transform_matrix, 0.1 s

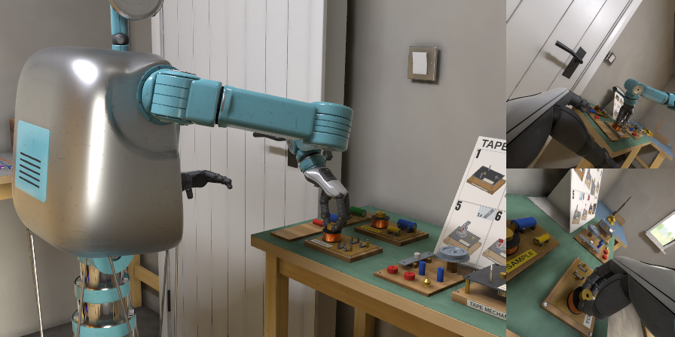R 466 -282 873, 0 0 -100, -8 -100 0, 17, tips 14 30 124, 24 61 125, 6 62 125. L 363 85 901, -14 -98 -14, -97 17 -19, 96, tips 15 12 123, 21 -106 124, 4 -106 125. Base. Camera -603 -1310 1342, 61 76 -22, 78 -62 0
right matrix: 0.996 -0.084 0.004 0.466 -0.084 -0.996 -0.004 -0.282 0.004 0.004 -1.000 0.873; gripper: 0.017; thumb: 0.014 0.030 0.124; index: 0.024 0.061 0.125; middle: 0.006 0.062 0.125
left matrix: -0.215 -0.966 -0.144 0.363 -0.108 0.170 -0.979 0.085 0.971 -0.195 -0.141 0.901; gripper: 0.096; thumb: 0.015 0.012 0.123; index: 0.021 -0.106 0.124; middle: 0.004 -0.106 0.125
base: 0.000 0.000 0.000

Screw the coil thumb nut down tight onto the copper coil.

right matrix: 0.998 -0.057 0.005 0.467 -0.057 -0.998 -0.004 -0.283 0.005 0.003 -1.000 0.874; gripper: 0.003; thumb: 0.015 0.032 0.124; index: 0.024 0.060 0.124; middle: 0.006 0.061 0.124
left matrix: -0.215 -0.966 -0.144 0.362 -0.108 0.170 -0.979 0.085 0.971 -0.195 -0.141 0.901
